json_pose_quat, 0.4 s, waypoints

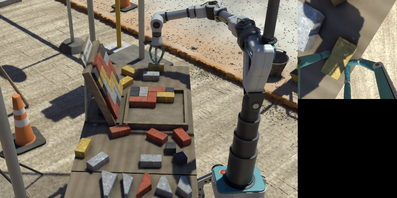R 481 -592 887, 0 0 -100, -11 -99 0, 31, tips 0 -55 199, 5 3 198, -4 3 198. Base. Camera 646 1798 2288, -4 -82 -58, -100 5 0
{"arm": {"position": [0.481, -0.592, 0.887], "rotation": [0.000, 0.998, -0.056, 0.000], "gripper": 0.031, "thumb": [0.000, -0.055, 0.199], "index": [0.005, 0.003, 0.198], "middle": [-0.004, 0.003, 0.198]}, "base": [0.000, 0.000, 0.000]}

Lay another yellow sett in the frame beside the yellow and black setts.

{"arm": {"position": [0.480, -0.588, 0.929], "rotation": [0.000, 0.999, -0.051, -0.001], "gripper": 0.030, "thumb": [0.000, -0.035, 0.198], "index": [-0.007, -0.013, 0.190], "middle": [0.008, -0.014, 0.190]}}
